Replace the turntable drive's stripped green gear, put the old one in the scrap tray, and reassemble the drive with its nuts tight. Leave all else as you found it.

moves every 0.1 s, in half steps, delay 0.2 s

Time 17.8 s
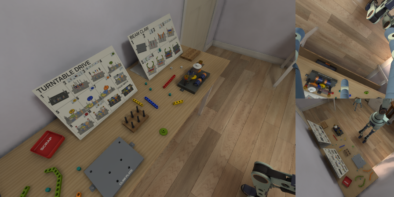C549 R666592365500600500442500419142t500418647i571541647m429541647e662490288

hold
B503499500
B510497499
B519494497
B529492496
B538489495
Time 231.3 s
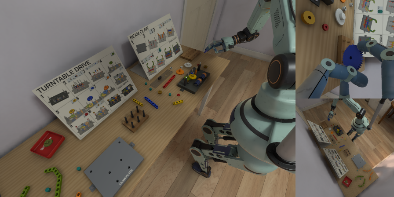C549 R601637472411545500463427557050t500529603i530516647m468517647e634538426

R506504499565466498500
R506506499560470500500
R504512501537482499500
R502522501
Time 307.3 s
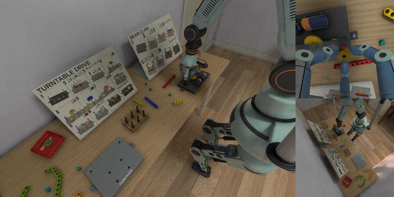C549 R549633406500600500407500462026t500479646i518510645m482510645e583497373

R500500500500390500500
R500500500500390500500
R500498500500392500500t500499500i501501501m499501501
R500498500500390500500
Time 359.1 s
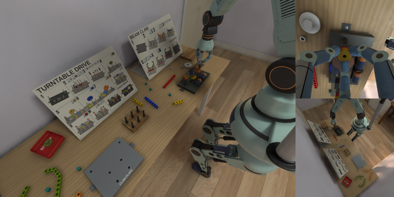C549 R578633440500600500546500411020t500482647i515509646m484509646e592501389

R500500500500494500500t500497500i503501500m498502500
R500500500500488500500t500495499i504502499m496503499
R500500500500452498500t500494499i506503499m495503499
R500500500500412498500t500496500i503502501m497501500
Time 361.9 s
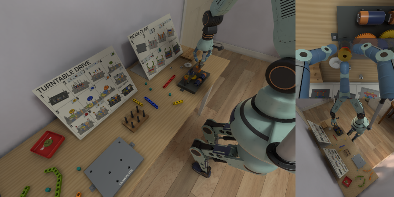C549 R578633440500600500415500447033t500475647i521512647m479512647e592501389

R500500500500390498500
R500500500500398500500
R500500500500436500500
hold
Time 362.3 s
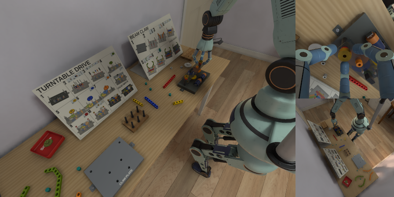C549 R578633440500600500480500402033t500475647i521512647m479512647e592501389

hold
hold
R500500502500502500500t500512500i490494500m510494500
R500500502500504500500t500503499i496498498m504498498
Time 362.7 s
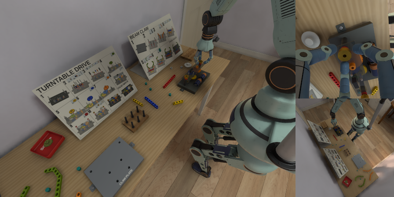C549 R578633439500600500499500400033t500475647i521512647m479512647e592501389

R500500500500506500500t500503500i496498500m504498500
R500500498500506500500t500502499i497498499m503498499
R500500500500506500500t500508498i491495497m509495497
R500500500500512500500t500512495i486493493m514492493
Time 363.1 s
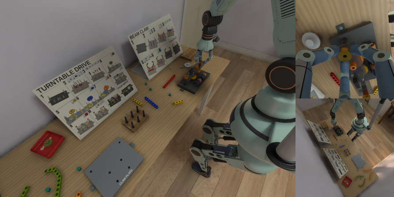C549 R578633440500600500495500400023t500481647i517509647m483510647e592501389

R500500500500548500500t500509497i489495495m511494495
R500500500500586502500i489495495
R500500500500606502500m511493495
R500500500500610500500t500509496i487494494m512492494
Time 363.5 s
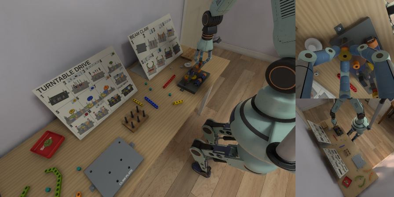C549 R578633440500600500452500412020t500482647i516509647m484510647e592501389

R500500500500610500500t500510495i486493493m514492493
R500500500500610500500t500511495i485493492m514491492
R500500500500608500500
R500500500500608500500
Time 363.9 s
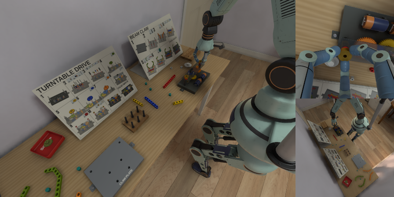C549 R578633440500600501406500466020t500483646i516509646m484509647e592501389

R500500500500610500500
R500498500500608502500
R500500500500608502500
R500500500500608500500
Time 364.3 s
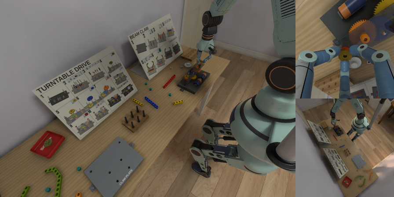C549 R578633440500600501411500545020t500483646i516509646m484509647e592501389

R498498500498610500500
R500500502500608502500
R500500502500608502500
R500498500500608500500
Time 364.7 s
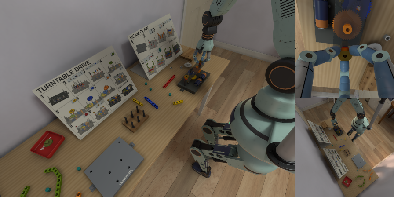C549 R578633440500600500472500596020t500483647i516508646m485509646e592501389

R500500502500608500500
R500500502500610500500i485494493m514492493
R500498502500610500500
R500500502500610500500
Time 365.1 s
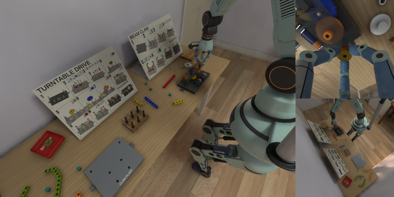C549 R578633440500600500551500586020t500482647i516508646m484509646e592501389

R500500500502608500500
R500498500502608500500
R500500502500608502500
R502500501500610502500
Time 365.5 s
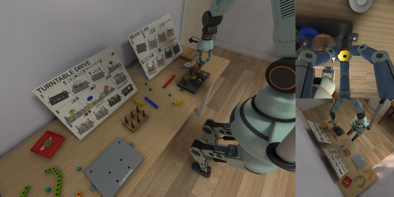C549 R578633440501600500598499522020t500483647i516509646m484509647e592501389

R502500500500608500500
R500500500500608500500
R500500500500610500500
R500500500500602500500
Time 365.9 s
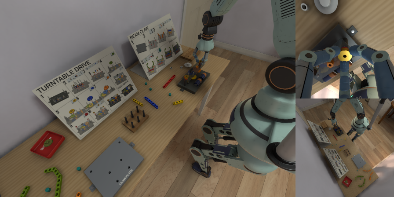C549 R578633440500600500583500444020t500483647i516509646m484509647e592501389

R500500500500564500500
hold
R500500500500504500500
hold
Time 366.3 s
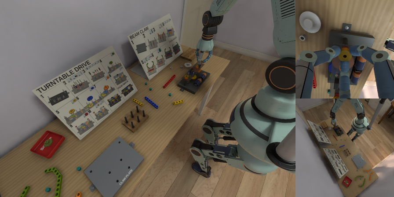C549 R578633440500600500547500411020t500483647i516509646m484509647e592501389

Rt500508496i489496495m511494494
R500498500500498500500t500503499i496499499m504498499
R500498500500496500500t500499500i501500500m499500500
R500500500500494500500t500497500i503501500m497501500
R500500500500486500500t500495500i504502500m496502500
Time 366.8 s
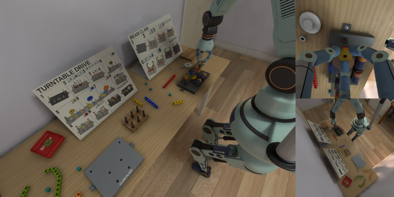C549 R578633440500600500548500412022t500482647i517509647m483510647e592501389

R500500500500452500500t500494499i505503499m495503499
R500500500500414500500t500496500i503502500m497502500
R500500500500394500500
R500500500500390500500
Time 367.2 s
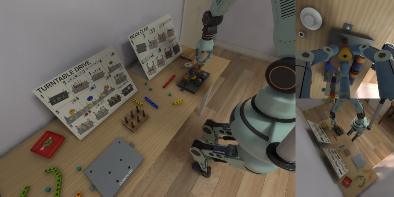C549 R578633440500600500568500427031t500476646i521511646m479512647e592501389

R500500500500392500500
R500500500502392500500
R500500500502392500500
R500500500500392500500
